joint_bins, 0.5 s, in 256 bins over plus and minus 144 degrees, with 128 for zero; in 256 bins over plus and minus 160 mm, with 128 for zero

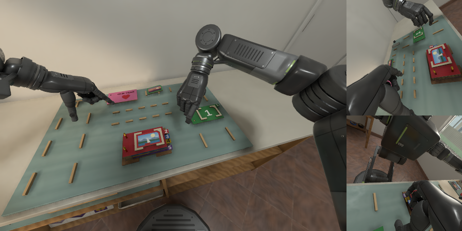R joints 112 23 -89 77 138 -102 -91, 461 -68 116, -6 0 -100, -88 46 5, 41, tips 15 9 117, 15 85 118, 6 43 74, -10 40 66, -22 39 59. L joints 110 74 -74 115 106 -73 -6, 457 263 146, 0 0 -100, -64 77 0, 71, tips 15 11 123, 15 -105 124, 5 -44 79, -10 -40 66, -21 -39 59. Torso joints 148. Base. Head 0 36. Camera 190 2 420, 66 0 -75, 0 -100 0

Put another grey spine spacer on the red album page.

128 128 128 128 128 128 128 110 128 128 128 128 128 128 128 128 128 128 128 128 128 128 128 128 128 128 126 126 127 129 130 128 114 127 127 139 128 129 128 125 128 128 128 128 128 128 128 128 128 128 128 128
